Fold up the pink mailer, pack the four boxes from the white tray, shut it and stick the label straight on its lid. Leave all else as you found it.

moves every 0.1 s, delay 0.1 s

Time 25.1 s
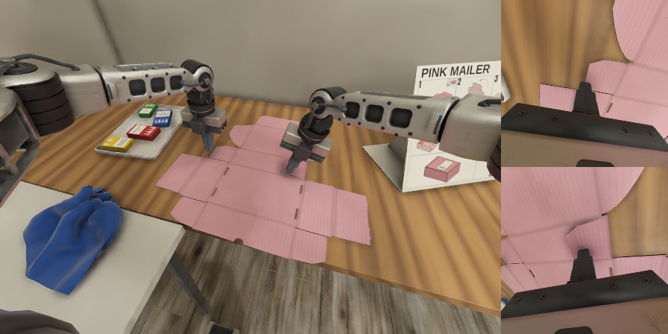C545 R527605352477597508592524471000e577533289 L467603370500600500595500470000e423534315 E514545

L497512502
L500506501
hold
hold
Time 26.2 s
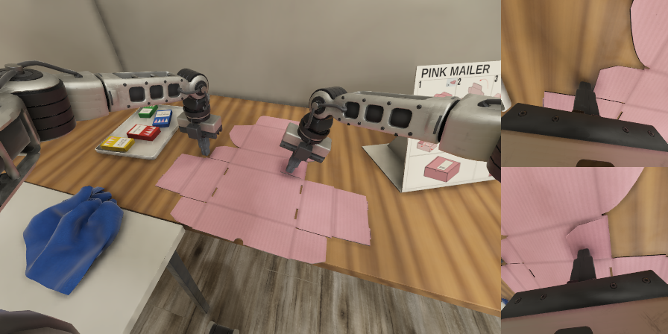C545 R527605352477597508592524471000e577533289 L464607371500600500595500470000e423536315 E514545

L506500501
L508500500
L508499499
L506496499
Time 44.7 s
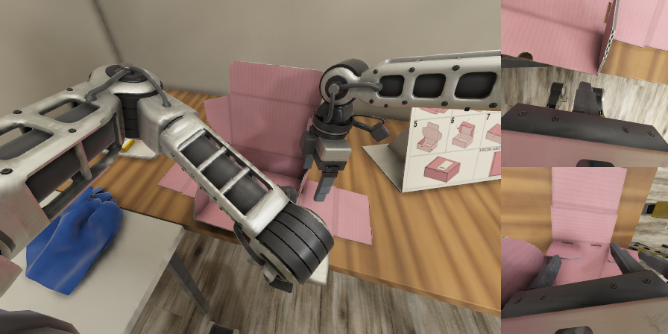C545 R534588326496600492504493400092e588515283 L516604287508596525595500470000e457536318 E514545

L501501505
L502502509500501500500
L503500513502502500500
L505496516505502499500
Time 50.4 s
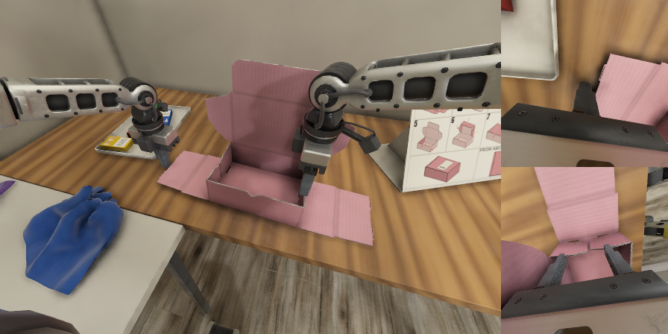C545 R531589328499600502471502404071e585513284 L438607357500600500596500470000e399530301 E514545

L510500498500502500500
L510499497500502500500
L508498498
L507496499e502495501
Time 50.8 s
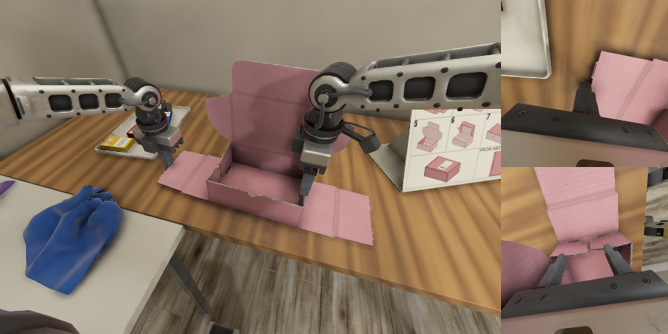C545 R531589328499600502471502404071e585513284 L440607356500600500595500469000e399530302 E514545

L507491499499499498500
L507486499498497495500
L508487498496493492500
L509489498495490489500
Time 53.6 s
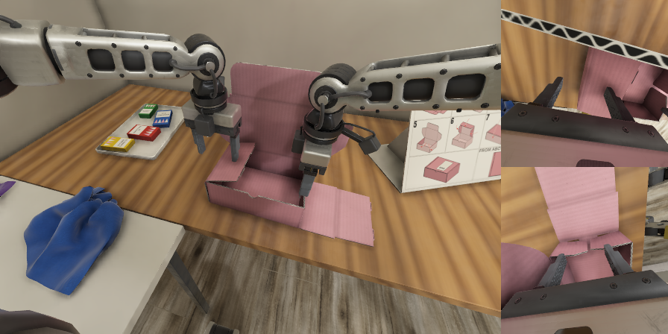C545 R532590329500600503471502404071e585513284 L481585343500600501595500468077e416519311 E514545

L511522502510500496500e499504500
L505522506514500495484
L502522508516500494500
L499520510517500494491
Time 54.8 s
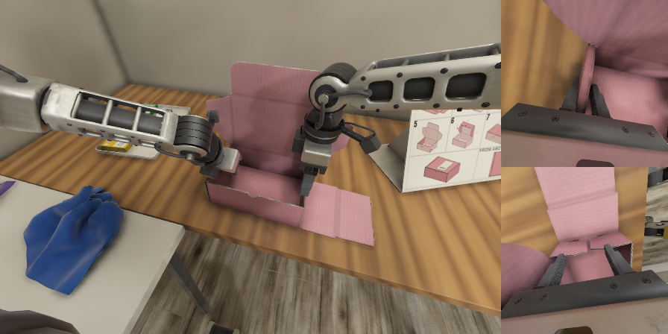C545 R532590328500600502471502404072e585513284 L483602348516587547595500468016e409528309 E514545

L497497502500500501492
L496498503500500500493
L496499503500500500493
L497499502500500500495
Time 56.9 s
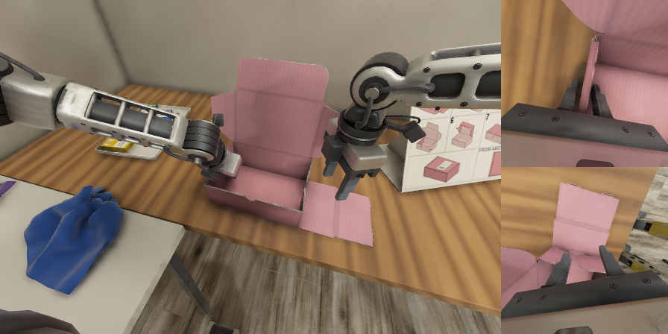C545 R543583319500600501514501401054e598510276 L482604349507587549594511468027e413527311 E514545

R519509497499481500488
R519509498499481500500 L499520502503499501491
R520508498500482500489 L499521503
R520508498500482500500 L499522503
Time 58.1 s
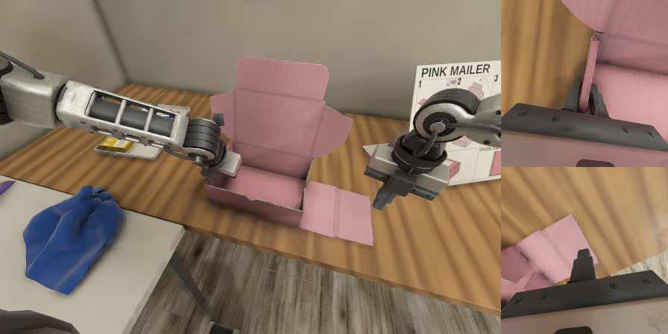C545 R569594314500600500585500447000e614518262 L481604348506588548594511467019e413527311 E514545

R513520496500485500500
R510521497500490500500
R507522499500495500500
R503518500e498504504
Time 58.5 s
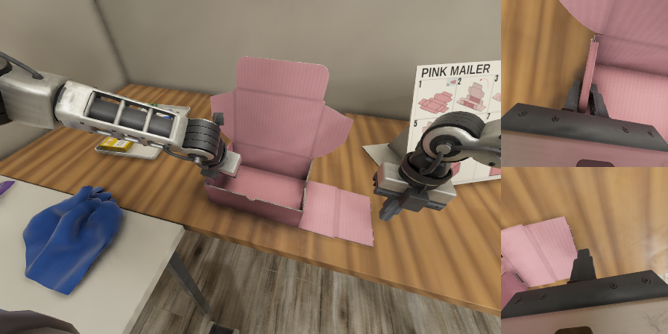C545 R574601312499600500594501466000e617522259 L481604349506587549594511467019e413527311 E514545

R501512501e498501503
hold
R500502501
hold
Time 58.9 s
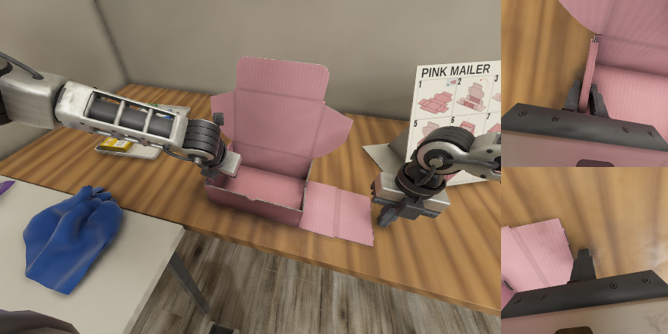C545 R575607311500600500595501468000e616523260 L482604349507587549594512467018e413527311 E514545

hold
R497501502
R494501503
R490501504500499500500
R489500504
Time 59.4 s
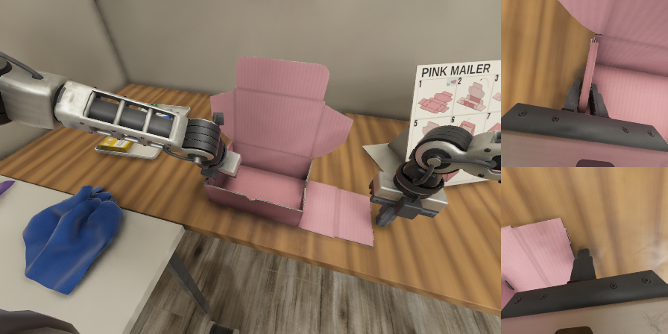C545 R574607312500600500595501468000e616523260 L481603349506587549594512467018e413527311 E514545

R492498504
R495495503
R494490503500501502500
R492486503501503505500
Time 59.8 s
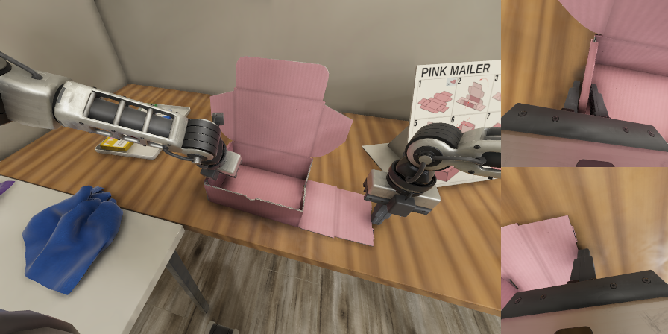C545 R572606313501600500595500468000e614523262 L481603349506587549594512467018e413527311 E514545

R490486503502507509500
R489488503503510513500
R489492503503511515500
R489494503503512516500
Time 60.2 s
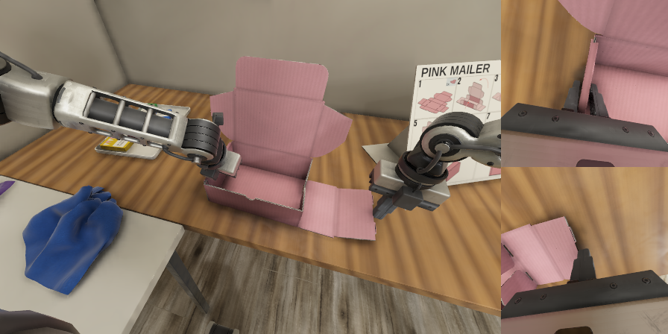C545 R570600313491600503591509460000e617522258 L481603349506587549594512468019e413527311 E514545

R489496503502512517500
R487497503502512517500
R484500504502511517500
R481502505502509518500
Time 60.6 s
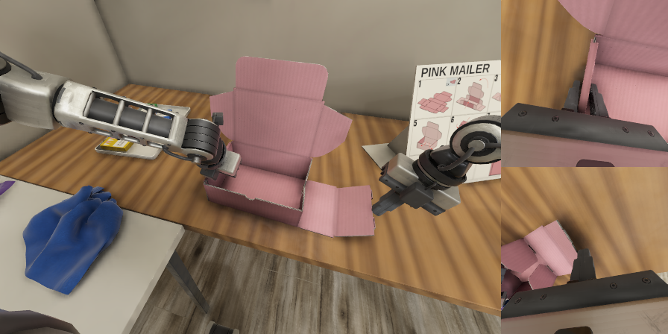C545 R568597313471595509579529445000e622525251 L481603349506587550594512468019e412527311 E514545

R483502506502507517500
R481499508503504515500
R479492508503499508500e498500503
R479483508504495501511e495493511
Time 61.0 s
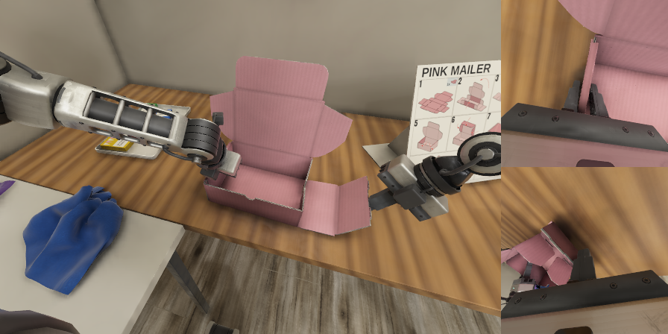C545 R560597315451585516564548440000e623530248 L481603349506587550594512468019e413527311 E514545

R478479508504491495500e491486518
R480480507503489491526
R484483507502489487500
R486485507501489485518
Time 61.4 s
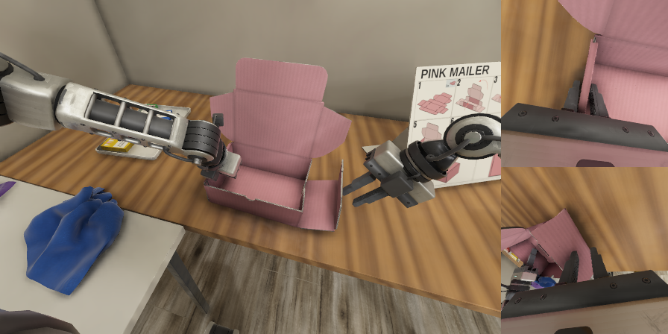C545 R553591318452586515570548448023e620526254 L481604349506587550594512468019e413527311 E514545

R486488506499489484500
R487490507498490484518
R486491506497491483500
R484491507496493483512
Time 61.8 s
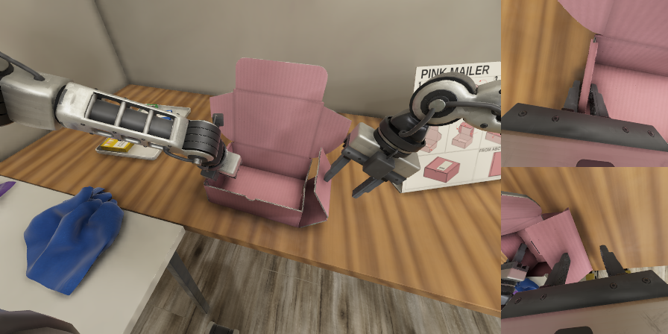C545 R546584320472596509588529462061e611518265 L481604349506587550594512468019e413527311 E514545

R480495508496495484500
R477501509496497486505
R475509510497498490500e461495525
R474514510498499494500
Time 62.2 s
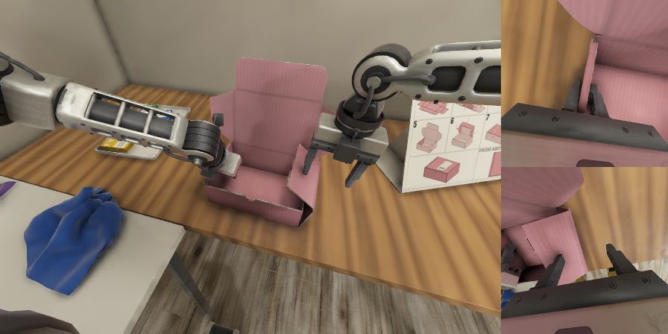C545 R538582323494600502595506468078e596512278 L481604349506587550594512468019e413527311 E514545

R478518509501500496500
R485521508505500497492
R492522508510500497500
R499522507514500495484
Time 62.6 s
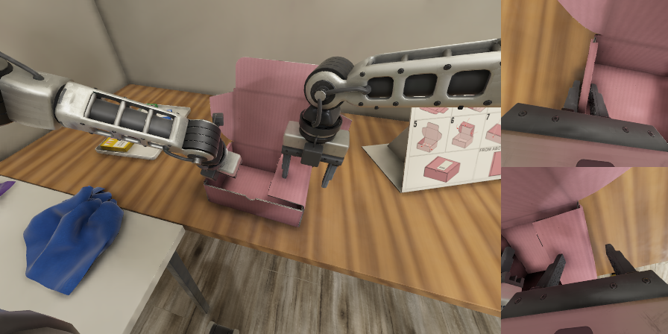C545 R529588327501600504595500469070e584513284 L481604349506587550594512468019e413527311 E514545

R503520507516500495500
R506520507517500494491
R507519507518500493500
R507517506518500494495
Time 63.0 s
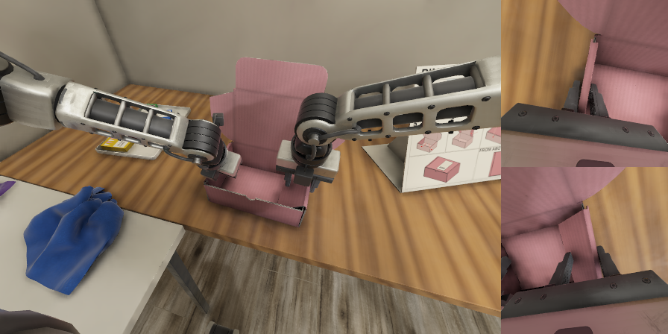C545 R529596329508596527595500469045e582513285 L481604349506587550594512468019e413527311 E514545

R506514505514500495500
R504510504510500497490e493502503
R503505503
R504501501501500499490
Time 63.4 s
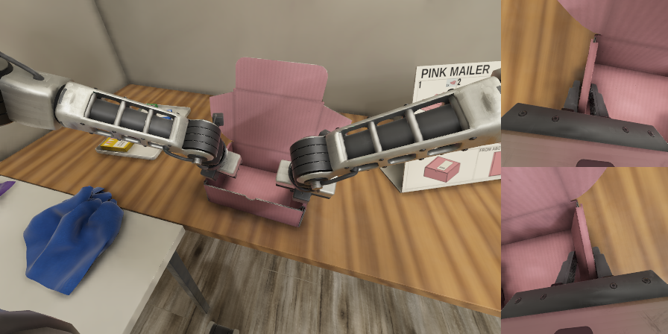C545 R531602331515587547595500469031e579513286 L481604349506587550594512468019e413527311 E514545

R506498500500500499481
R506497499500500500490
R504497500500500500493
R504498500500500500494
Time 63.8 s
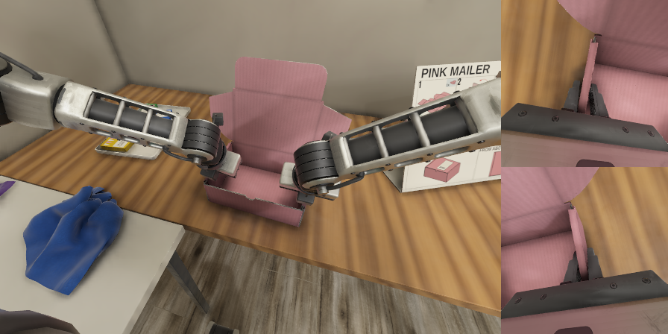C545 R533601331515586548595500469012e581512286 L481604349506587550594512468019e413527311 E514545

R503498500500500500495
R503498500500500500495
R502499501
hold
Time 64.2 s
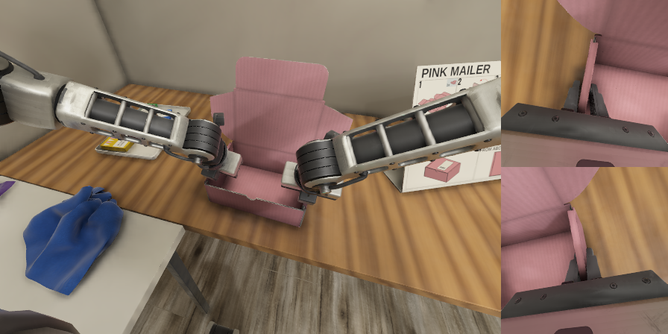C545 R534601330516587548595500469009e581512285 L482604349506587549594512468019e413527311 E514545

R502500501500500500510 L498509501501499500507
R503502500498500494504 L498500500500499500500
R503505499496500489500 L497488499499499500508
R502509500497500491500 L497471497494499499500
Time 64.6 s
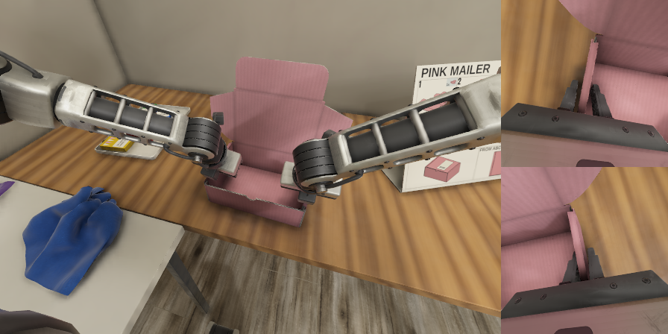C545 R534601330521586546595494469014e580511285 L481603348506588548594511468034e413527310 E514545

R502513500 L496458494488499498505
R502517500 L494458493485498498500
R502520499 L488465497485497498505
R502522499499500499496 L476480507490495499500
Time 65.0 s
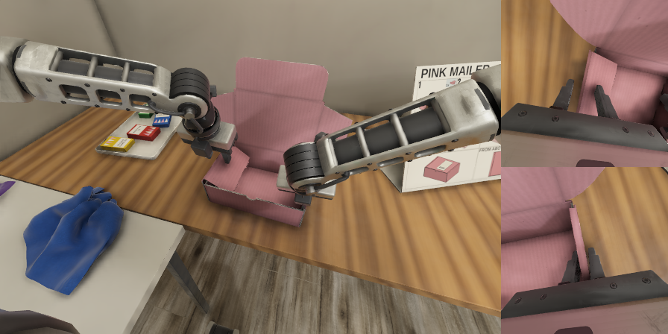C545 R535603331525586545595489469016e576513288 L479587346507594532595503469045e409519308 E514545

R502522499 L465495517495493499505
R502521500501500498500 L456505524499491500500
R503520501502500497510 L453509526501491500504
R503520501502500497500 L452510527502490500500e482504485
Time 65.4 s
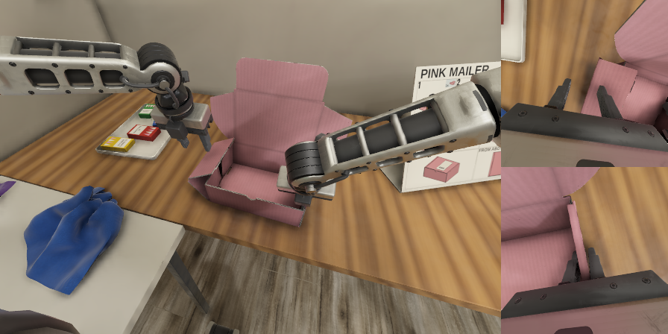C545 R534604331523587543595490469016e576514288 L466584352506596527598500478050e401520302 E514545

R503519501 L451509527501490500505e485505487
L452509528501491500500e487505488
L452510527501491501504e490508491
R503519502503501497492 L452509527502490501500e492505492
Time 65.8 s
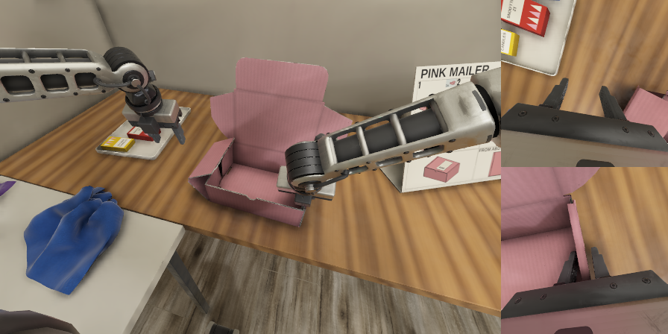C545 R534605330523588542595489470026e576514288 L442588364502595530600500493063e394522296 E514545

R503520502 L452509527502490500505
R503521502 L452509528502490500500
R503522502 L452511527501490500505
L452510527501491500500
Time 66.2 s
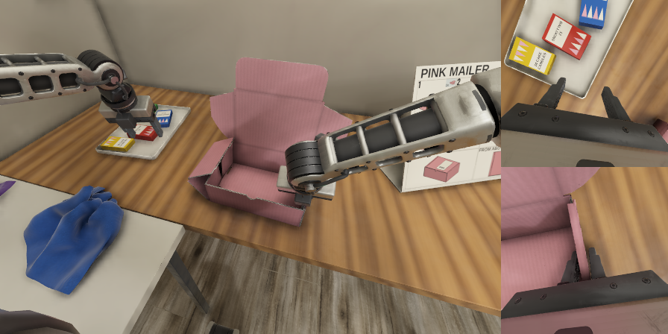C545 R534605331523588542595489470018e576514288 L421591375497595532600500508073e391524294 E514545

R504520502 L454509527502491500500
R504517502 L463508522501493501500
R504513502 L473507516501495501500
R503510502 L486503510
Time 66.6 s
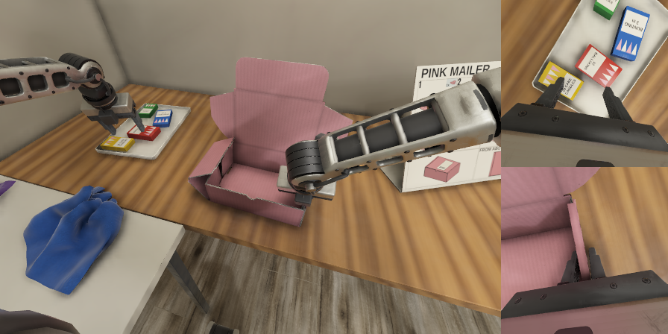C545 R534605330523588541595489470018e577514288 L403594384493594533598500520073e393527296 E514545

R503508502 L496501504500499500503
R503508502
hold
hold
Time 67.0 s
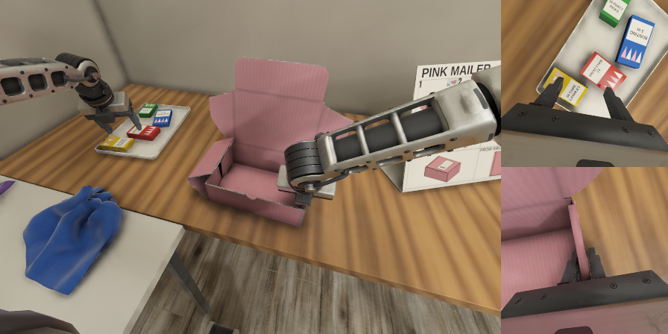C545 R535604330524587542595488470018e576514288 L400595385493594533598500521076e394528297 E514545

hold
R502509501502500499500
hold
hold
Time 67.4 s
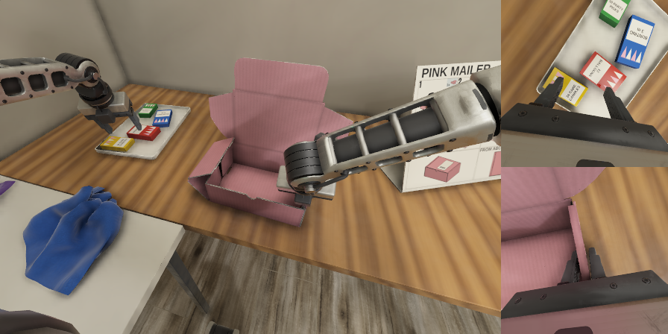C545 R535604330524587543595488469018e576514288 L400595385493594533598500521076e394528297 E514545

hold
L509499495498502498500
L520497489496505496504
L532494482494509493500
L541492476493512490503
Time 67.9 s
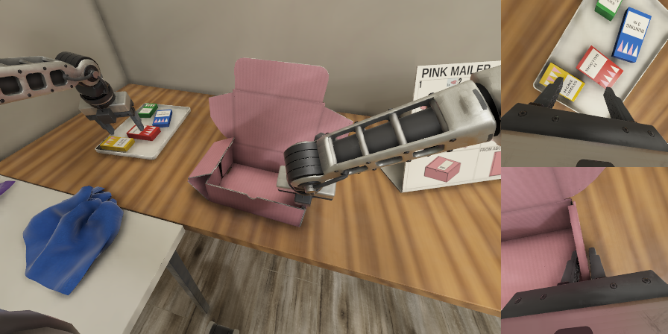C545 R535604330524587543595488469018e576514288 L404594382496595531598498518080e393527296 E514545

L545491473492513489500e494496493
L546491473491514489503e498494497
L546491473491514489500
L545492473491513489504
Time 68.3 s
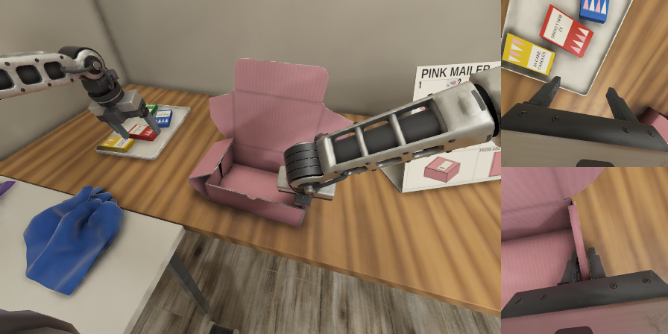C545 R535604330525587543594488469018e576514288 L423590371516597519599484501086e391526293 E514545

L545491473492513489500
L546491473492514489503
L546491473491513489500
L545492473491513490503
